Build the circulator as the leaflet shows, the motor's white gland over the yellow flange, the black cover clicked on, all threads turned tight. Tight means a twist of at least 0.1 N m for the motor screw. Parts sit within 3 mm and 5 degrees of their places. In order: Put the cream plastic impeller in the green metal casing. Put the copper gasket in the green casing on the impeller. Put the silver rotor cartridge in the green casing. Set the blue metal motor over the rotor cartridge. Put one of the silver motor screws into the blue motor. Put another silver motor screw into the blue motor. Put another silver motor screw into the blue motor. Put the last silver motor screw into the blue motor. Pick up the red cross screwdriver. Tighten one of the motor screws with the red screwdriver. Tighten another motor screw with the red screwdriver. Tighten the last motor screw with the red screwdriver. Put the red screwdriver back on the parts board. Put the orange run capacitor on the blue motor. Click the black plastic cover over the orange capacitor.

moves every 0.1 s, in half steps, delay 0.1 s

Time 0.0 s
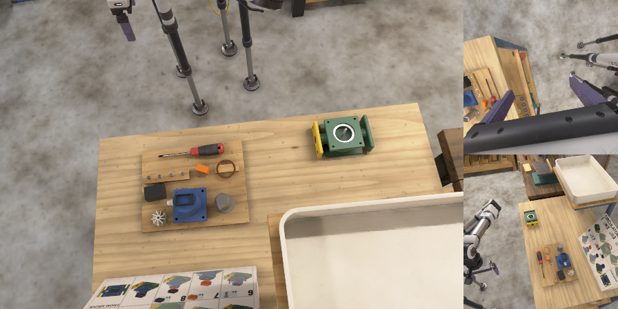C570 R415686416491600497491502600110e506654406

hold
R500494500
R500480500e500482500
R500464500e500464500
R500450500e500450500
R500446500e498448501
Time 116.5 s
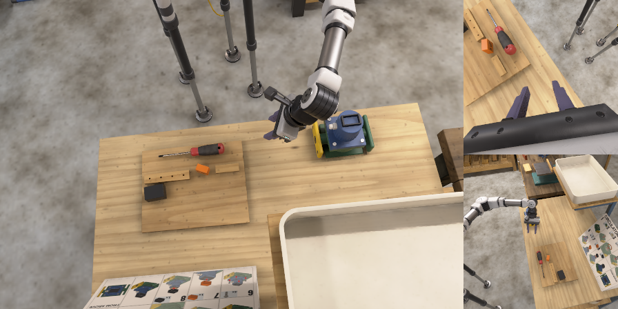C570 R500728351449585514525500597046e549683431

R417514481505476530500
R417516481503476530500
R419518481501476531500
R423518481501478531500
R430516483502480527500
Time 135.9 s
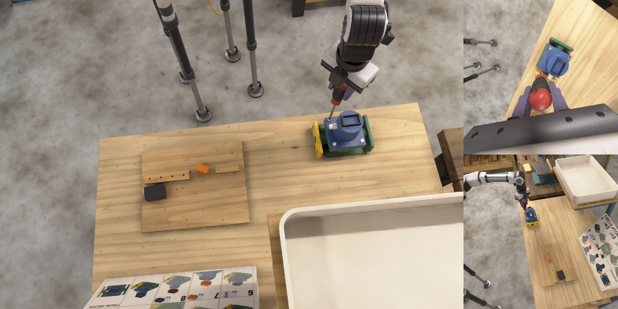C570 R547693358500600500566500424033e551635449

R502504499502622501500
R502504499500628500500
R500504500500630500500
R502506499500630500500
R502506499500630500500
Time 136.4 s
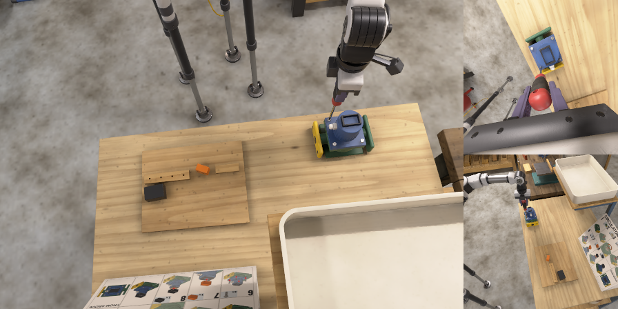C570 R547693358500600501467501406033e553641448

R502506499500628500500
R501506498500628500500
R501506498500630500500
R499506498500630500500
R499506498500630500500
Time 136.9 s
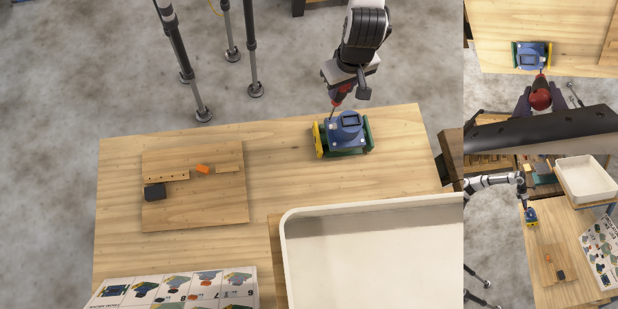C570 R547693358500600501401500489033e554646447

R499506498500630500500
R499506498500630500500
R499506498500628500500
R498506499500628500500e504524501
R498506499500630500500
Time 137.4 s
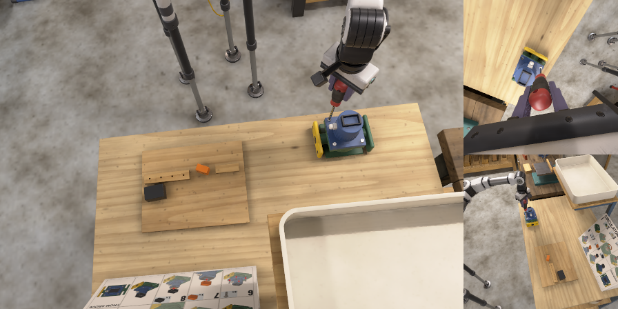C570 R547693358501600500446500584033e555650447

R499506498501630502500
R499506498501630502500e501498502
R498506501501630502500
R498506501501630502500
R498504501501618502500
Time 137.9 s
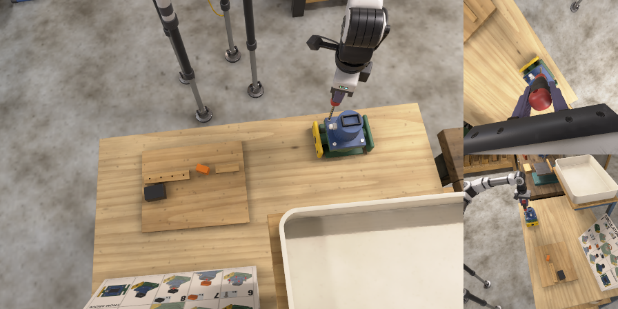C570 R547693358501600500553500585033e555652447

R498500501
R498494499501502502500
R499492498499440502500
R499494498499400502500
R500498500498382501500
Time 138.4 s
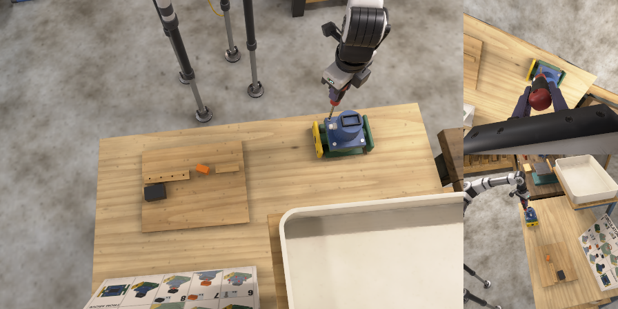C570 R546693358500600499563500578033e555651447

R502500499500376500500
R502500499500376500500
R502498499498376501500
R500498500498376501500e495474506
R502500501498376501500
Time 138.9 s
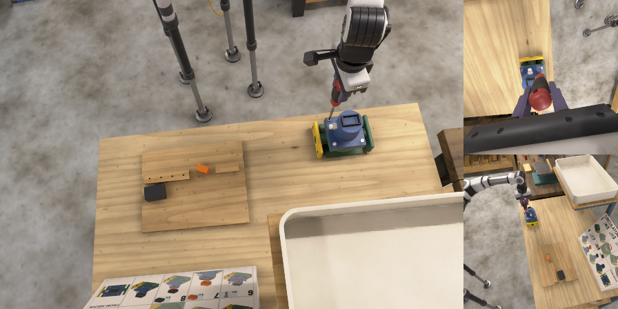C570 R547693358501600500461501592033e554646448

R502498501500376500500
R502500501500376500500
R500498500498376501500e496488501
R501500502498376501500
R501498502498376501500
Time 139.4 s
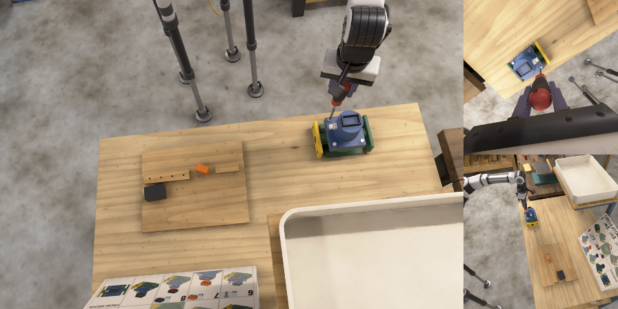C570 R547693358501600500400501508033e553641448

R501498502500376500500
R500500500500376500500
R498500501498376501500e494480502
R499500502498376501500
R499498502499376502500e497488503
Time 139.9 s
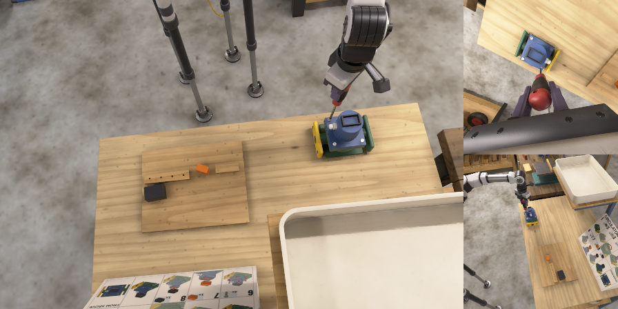C570 R547693358500600500447501415033e551636449

R500498500501376502500e500502500
R500500500500376500500e504512499
R498500501500376500500
R498502501500384500500
R500506500500424500500
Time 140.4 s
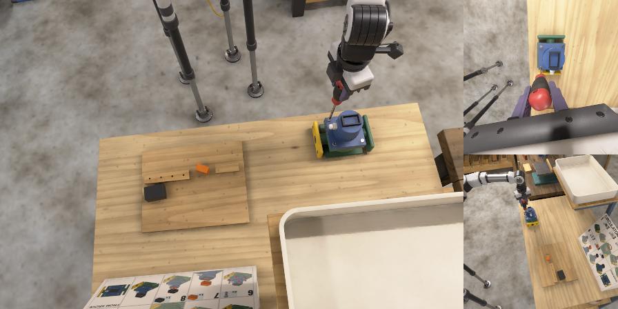C570 R547692358500600500551500414033e551634449

R499512498
R500510500
hold
hold
hold
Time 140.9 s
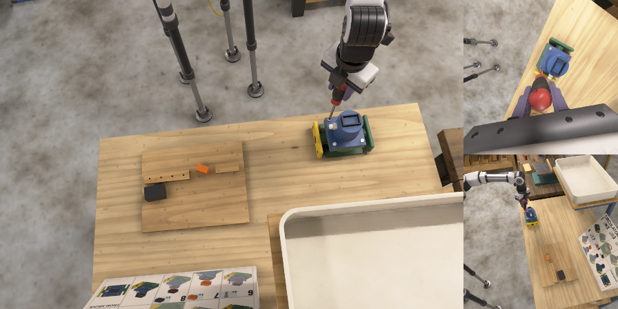C570 R547694358500600500569500428033e550634449

R500506500502550501500
R500506500502600499500
R502506499502626499500
R502506501501628502500
R502506499501628502500
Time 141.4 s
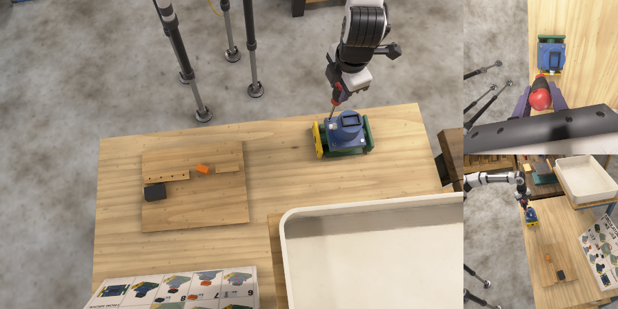C570 R547694358500600501511501401033e552638449

R502506499500630500500
R502506499502630499500
R502506499500630500500
R501506498500628500500
R499506498500628500500e508532498
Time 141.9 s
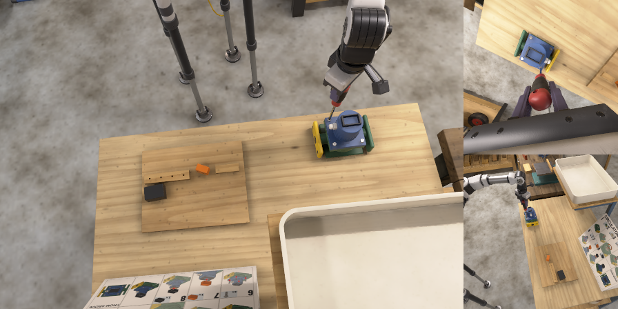C570 R547694358500600501415500447033e553644448

R499506498500630500500
R499506498500630500500
R499506498500630500500
R499506498500630500500
R499506498500630500500
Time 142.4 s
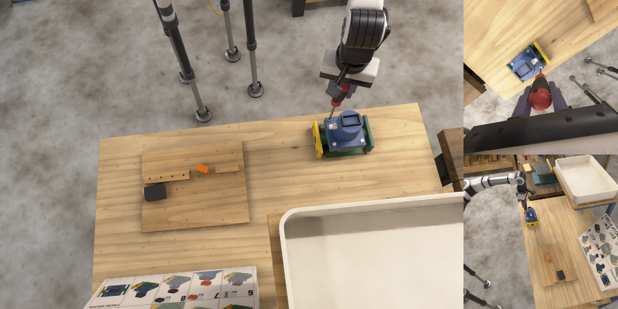C570 R547694358501600501415501553033e554649447

R499506498499630502500
R498506499499630502500
R498506499501628502500
R498506499500628500500
R498506499501630502500e500496508
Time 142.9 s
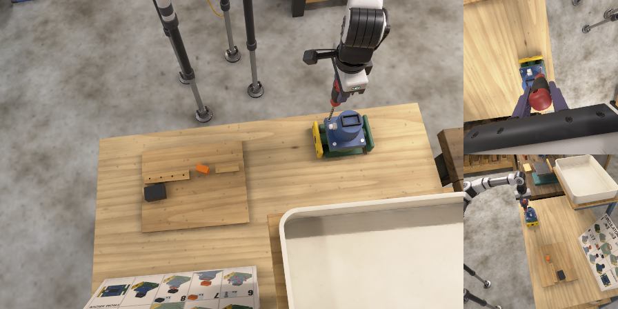C570 R547694358501600500510500600033e555652447

R498506501501630502500
R498506501501620502500
R498500501501566502500
R499494498501502502500
R499492498499440502500
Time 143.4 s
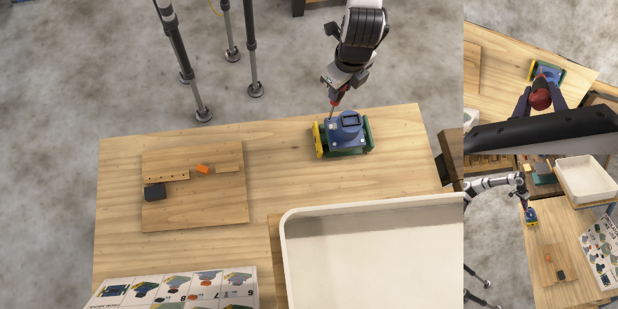C570 R547694358501600500581499559033e555651447

R498494499499400502500
R500498500498382501500
R502500499500378500500
R502498499500376500500
R502500499498376501500
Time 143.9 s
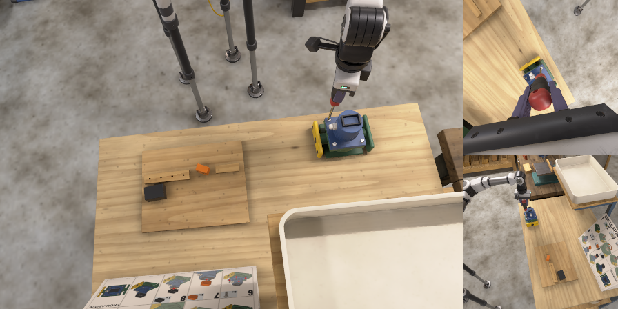C570 R547693358500600500504500600033e554647447

R502500499498376501500
R502500501498376501500
R502498501498376501500
R501498502500376500500
R501500502501376502500e496484499
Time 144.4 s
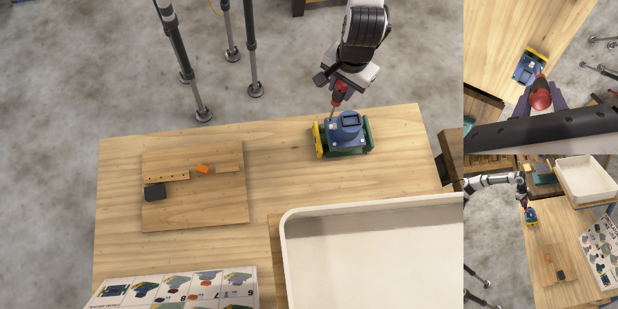C570 R547693358501600500413501549033e553642448

R500500500498376501500
R500500500498376501500
R501498502500376500500
R501498502500376500500
R500500500500376500500e494482500
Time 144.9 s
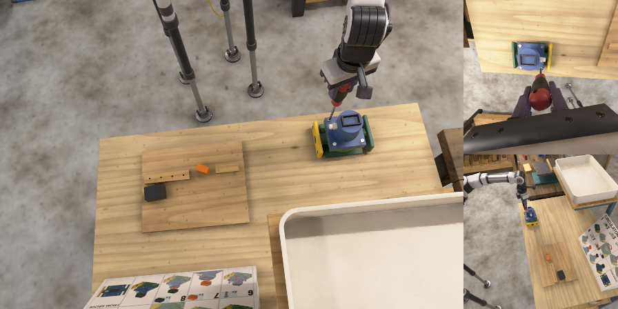C570 R547693358500600501416500446033e551637449

R498500501498376501500e497490503
R499500502498376501500
R499500502500376500500e502506501
R500498500501376502500
R499500498499376502500e500500500
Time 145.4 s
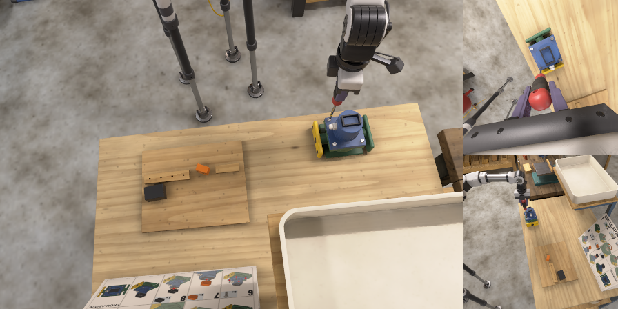C570 R547693358500600500510500400033e551636449

R500500500500384500500e502506501
R498506501500424500500
R498512501
R500510500500494500500
hold
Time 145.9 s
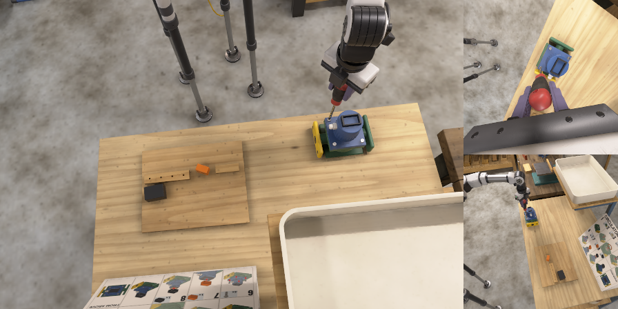C570 R547694358500600500569500428033e552637449

R500506500
hold
R500506500501510502500
R500506500502550501500
R500506500502596499500
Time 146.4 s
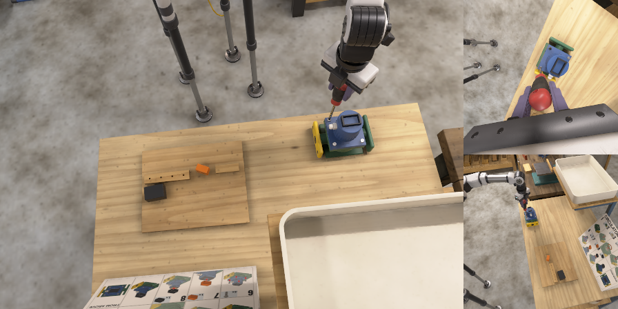C570 R547694358500600500560500420033e552638449

R500506500502622499500e510534497
R502506501500628500500
R502506499501630502500
R502506499502630499500
R501506498502630499500
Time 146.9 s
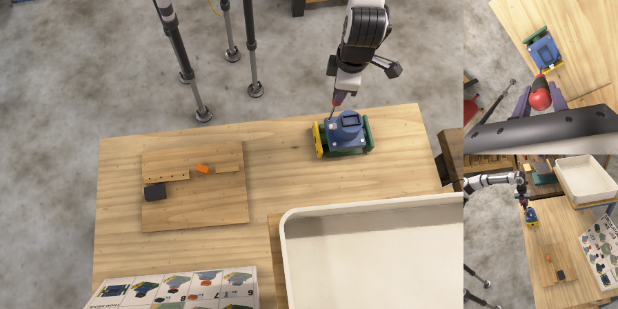C570 R547694358500600501457501410033e553644448

R502506499500630500500
R502506499500630500500
R501506498500630500500
R501506498500628500500
R499506498500628500500
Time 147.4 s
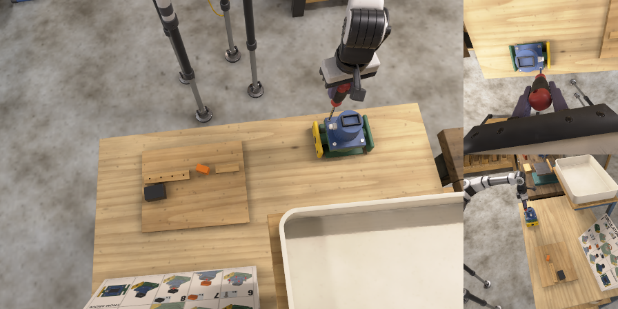C570 R547694358501600501400501500033e554648447

R499506498500630500500
R499506498500630500500
R499506498500630500500
R499506498498630501500
R499506498501630502500
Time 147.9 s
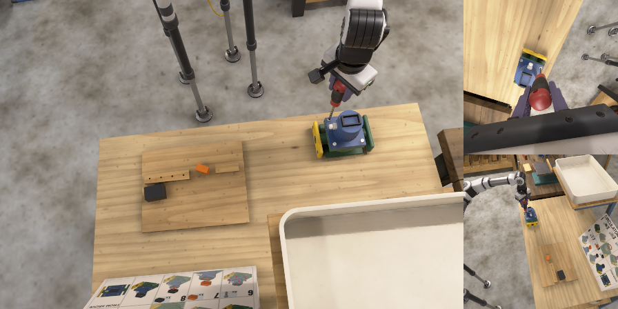C570 R547694358501600500456500590033e555651447

R498506499501630502500e501498502
R498506499501628502500
R498506501499628502500
R498506501501630502500
R498506499501620502500
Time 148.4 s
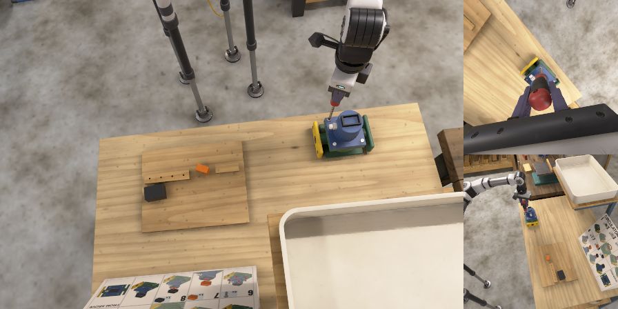C570 R547694358501600500561500579033e555652447

R498500499
R498494499501502502500
R498494499499440502500
R498494499499400502500
R500498500499382502500
